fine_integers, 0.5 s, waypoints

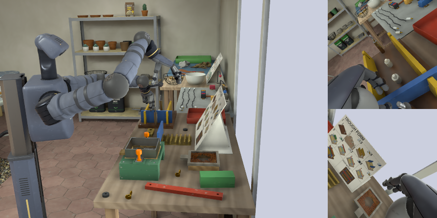R 571 -148 394, 0 0 -100, 100 0 0, 96, tips 15 -12 123, 21 106 124, 4 106 125, -13 107 122, -28 104 102. L 595 362 119, 7 -2 -100, -32 -95 0, 22, tips 15 -28 125, 24 -65 126, 7 -66 125, -10 -40 66, -21 -39 59. Base. Camera 237 -1576 704, 21 93 -29, 97 -23 -2
57143,-14795,39409,-22206,-22215,9,9600,1492,-1201,12307,2112,10563,12425,394,10632,12533,-1256,10666,12163,-2816,10435,10224,59514,36183,11911,30898,-5143,1132,2235,1504,-2805,12457,2363,-6511,12592,663,-6569,12536,-975,-4040,6609,-2111,-3915,5932,0,0,0

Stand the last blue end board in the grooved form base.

57101,-14815,39446,-22208,-22218,-2,9600,1492,-1200,12307,2113,10562,12425,393,10631,12533,-1256,10666,12164,-2816,10434,10224,59579,32060,16911,29870,-9642,1059,2184,1516,-2859,12376,2361,-6518,12591,663,-6468,12483,-983,-4010,6573,-2164,-3918,5937,0,0,0
